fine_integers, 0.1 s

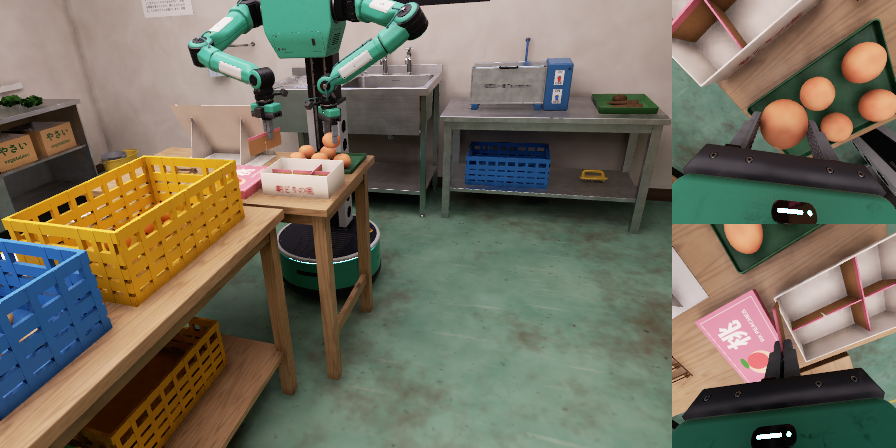R 600 57 991, 0 0 -100, 27 96 0, 2. L 426 234 939, 1 -1 -100, -70 -72 0, 66. Base. Camera 2125 919 1435, -84 -34 -43, -35 94 -7
60011,5733,99074,-4263,-31103,50,202,42588,23365,93856,29070,-11767,126,6639,0,0,0

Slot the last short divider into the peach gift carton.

60034,10900,99262,-1874,-31378,-28,312,42549,23340,93900,29078,-11772,124,6246,1,-3,1
